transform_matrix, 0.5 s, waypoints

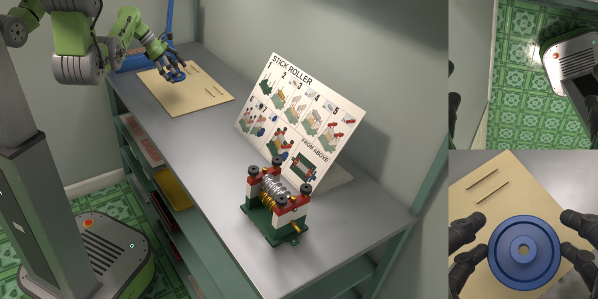R 521 -162 128, 24 -60 -77, -93 -37 0, 70, tips 18 -43 146, 18 43 146, -18 45 147, -18 -45 147. L 418 258 204, 0 0 -100, -38 -92 0, 126, tips 18 74 147, 18 -74 147, -18 -74 147, -18 74 147. Base. Camera -535 -936 809, 68 36 -63, 48 -88 2
right matrix: 0.287 -0.927 0.242 0.521 -0.710 -0.375 -0.596 -0.162 0.644 -0.001 -0.765 0.128; gripper: 0.070; thumb: 0.018 -0.043 0.146; index: 0.018 0.043 0.146; middle: -0.018 0.045 0.147; ring: -0.018 -0.045 0.147
left matrix: 0.924 -0.383 -0.001 0.418 -0.383 -0.924 0.000 0.258 -0.001 0.000 -1.000 0.204; gripper: 0.126; thumb: 0.018 0.074 0.147; index: 0.018 -0.074 0.147; middle: -0.018 -0.074 0.147; ring: -0.018 0.074 0.147
base: 0.000 0.000 0.000

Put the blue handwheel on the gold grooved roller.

right matrix: 0.283 -0.930 0.234 0.521 -0.709 -0.367 -0.602 -0.163 0.645 0.004 -0.764 0.131; thumb: 0.018 -0.043 0.147; middle: -0.018 0.028 0.144; ring: -0.018 -0.027 0.145
left matrix: 0.924 -0.382 -0.002 0.419 -0.382 -0.924 0.000 0.258 -0.001 0.001 -1.000 0.206
